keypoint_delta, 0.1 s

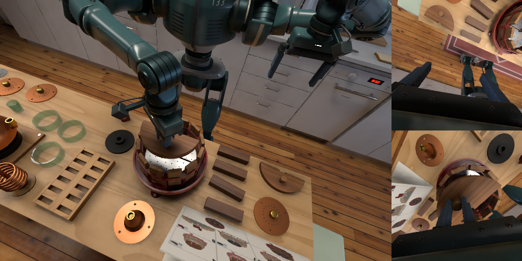R -42 411 273, -1 100 0, -55 0 84, 21. L 309 294 431, 0 100 0, -98 0 18, 110. Base. Camera 653, 9 80 60, 99 -11 0

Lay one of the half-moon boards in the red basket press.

R501521498485500517508500482 L500500500 B500500500
